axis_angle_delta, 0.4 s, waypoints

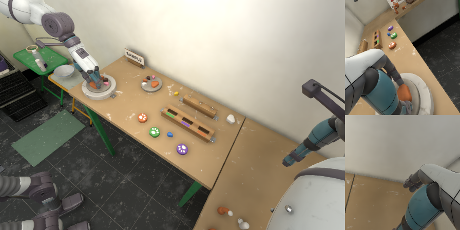R 894 -395 266, 0 0 -100, 100 1 0, 119, tips 21 -14 152, 30 130 154, 6 130 155. L 484 299 56, 0 0 -100, -48 88 0, 24, tips 22 -28 153, 22 -89 155, 9 -56 78. Base. Camera 487 -366 610, 35 48 -80, 87 -49 8

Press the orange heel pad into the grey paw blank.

right position: 0.0 0.0 0.0; thumb: 0.0 0.0 0.0
left position: 0.0 0.0 0.0; rotation: 0.93 -0.24 0.28 0.1; gripper: 2.6; thumb: 0.0 0.1 0.0; index: 0.0 -0.1 0.0; middle: 0.0 0.0 0.0
base: 0.0 0.0 0.0
